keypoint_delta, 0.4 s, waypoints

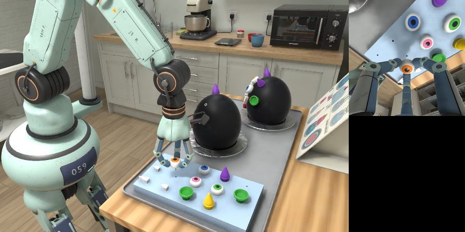R -14 468 609, 0 100 0, -17 -1 -99, 28, tips 0 -21 146, 19 11 146, -21 12 146. Base. Camera 561, -2 47 88, 100 4 0

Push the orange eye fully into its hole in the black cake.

R500485500499501484504500513t500507497i491494496m511494496
